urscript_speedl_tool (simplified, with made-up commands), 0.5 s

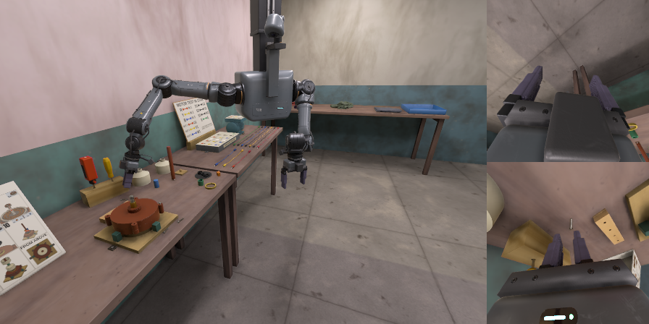R -581 500 971, -29 92 -25, 57 -4 -82, 24. L 224 507 955, 0 100 0, -93 0 -37, 94. Base. Camera 1374, -1 38 93, 100 3 0

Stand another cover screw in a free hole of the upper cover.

right: speedl(in_tool([-0.055, 0.013, 0.084, 0.17, 0.22, 0.28]), a=5)
right: rq_move(191)
left: speedl(in_tool([0.000, 0.000, 0.000, 0.00, 0.00, 0.00]), a=5)
left: rq_move(0)
set_base([0.000, 0.000, 0.000])
